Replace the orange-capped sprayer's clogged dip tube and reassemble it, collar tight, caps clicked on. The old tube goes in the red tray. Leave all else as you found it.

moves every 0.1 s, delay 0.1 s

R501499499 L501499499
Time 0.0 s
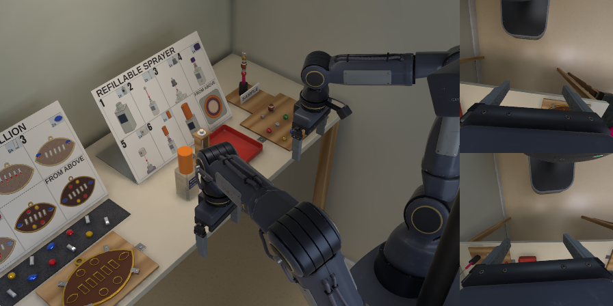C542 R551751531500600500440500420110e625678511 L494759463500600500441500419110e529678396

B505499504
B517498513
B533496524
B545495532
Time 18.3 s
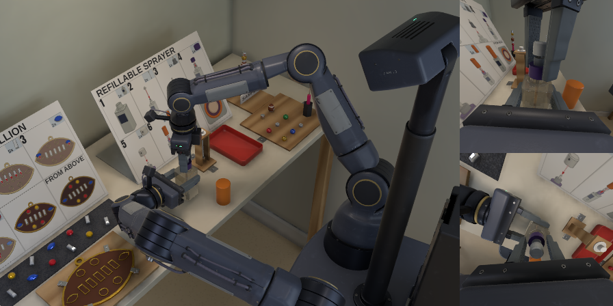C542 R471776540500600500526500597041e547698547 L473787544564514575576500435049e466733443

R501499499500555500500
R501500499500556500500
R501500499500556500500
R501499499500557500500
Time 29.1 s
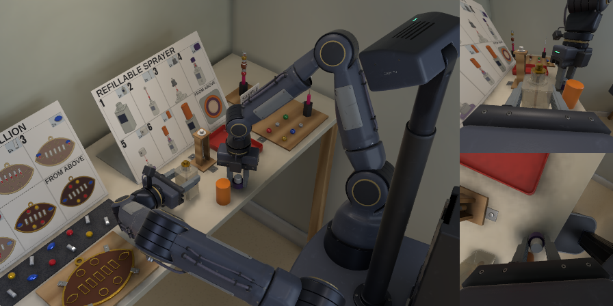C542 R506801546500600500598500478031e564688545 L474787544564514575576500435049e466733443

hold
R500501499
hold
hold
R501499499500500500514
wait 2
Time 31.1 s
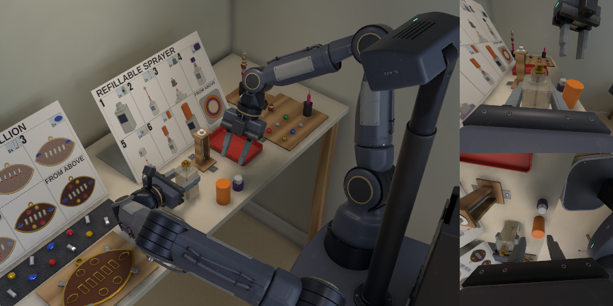C542 R499770542463584460584512447029e587683544 L474787544564514575576500435049e466733443

R466478494476515516500
R460486494476514516500e488513520
R455491494476514516500
R454496495477514516500
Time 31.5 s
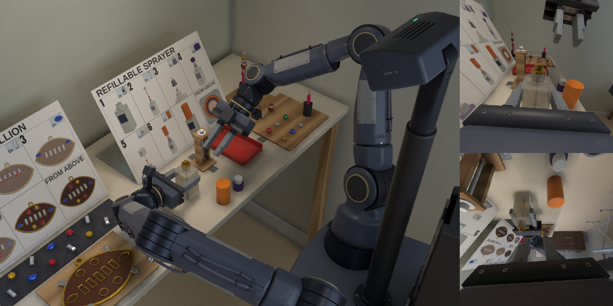C542 R482763540436555446568507427028e583688552 L474787544564514575576500435049e466733443

R459500496480513514500
R473509497487509509500
R486516498494504504500
R495519498
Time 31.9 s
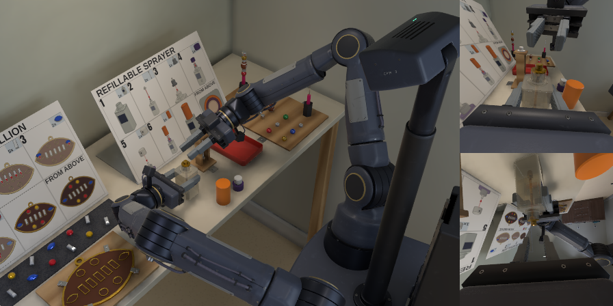C542 R470766540423535446557500418028e577699563 L474787544564514575576500435049e466733443

R499518499
R501511499
R501504498
R501500498
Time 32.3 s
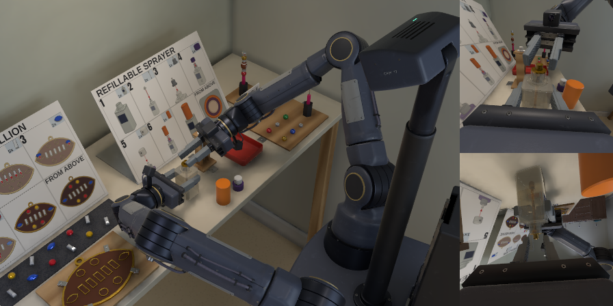C542 R469772540423534446557500418028e576702566 L474787544564514575576500435049e466733443

hold
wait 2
R500499499500500501480
hold
hold
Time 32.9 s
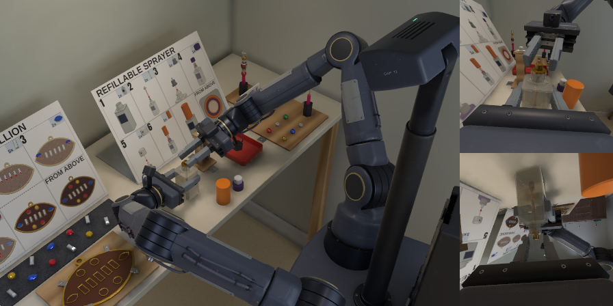C542 R469772540423534446557500418028e576703566 L474787544564514575576500435049e466733443

hold
hold
hold
R501499499500500500496
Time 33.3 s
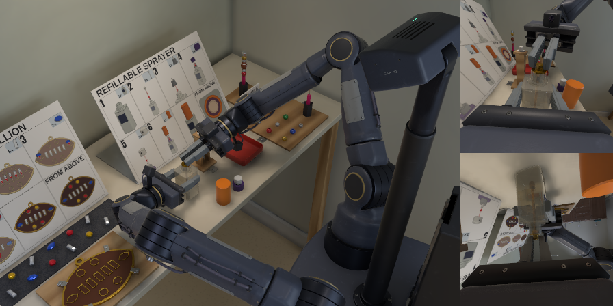C542 R469772540423534446557500418011e576703566 L474787544564514575576500435049e466733443

hold
R501495499500500500496
R501487499
R501477498
R501469498
R500463499
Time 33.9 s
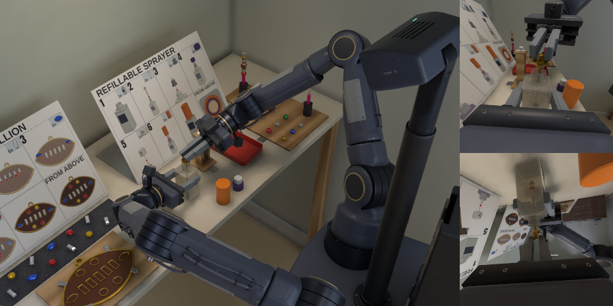C542 R469765539423534446557500418011e578697562 L474787544564514575576500435049e466733443

R500457499
R501456499
R501459500
R503469507500502497500
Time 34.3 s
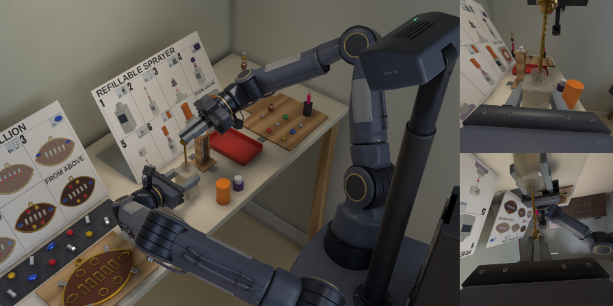C542 R469747540423534446557500418011e583690553 L474787544564514575576500435049e466733443

R507480520500506491500
R511491534500510485500
R514500547499513480500
R517503553499515477500
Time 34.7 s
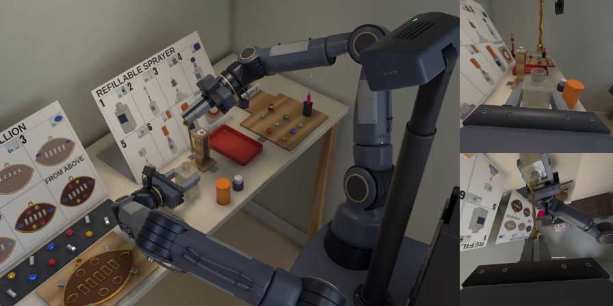C542 R473740551424546454547491412011e585686548 L474787544564514575576500435049e466733443

R518504556499516476500
R519504555499516475500
R519506555499516474500
R518511549500517474500
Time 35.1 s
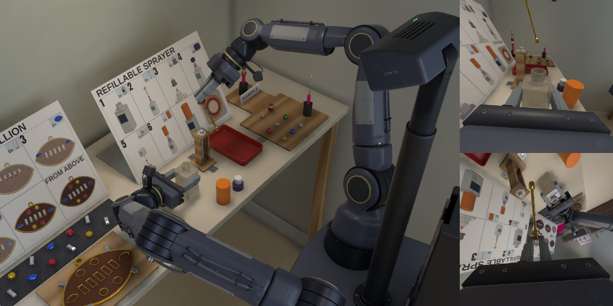C542 R480742575437571470520477405011e580687549 L474787544564514575576500435049e466733443

R517518542500517474500
R515528535499517473500
R513537527499517473500
R511546518499517474500
